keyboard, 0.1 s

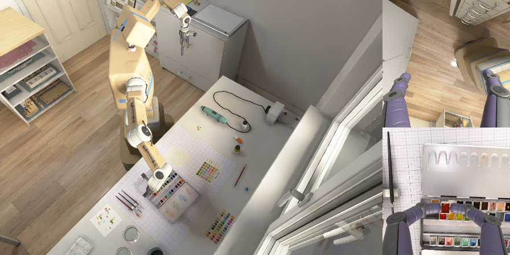R -188 1374 478, -19 97 18, 68 0 73, 13, tips 0 -16 130, 0 13 131. L -20 1214 1508, 0 100 0, -21 0 -98, 126, tips 0 75 146, 0 -74 147. Base. Camera 1406, 2 84 55, 100 -2 0

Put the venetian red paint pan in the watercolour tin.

R> x3
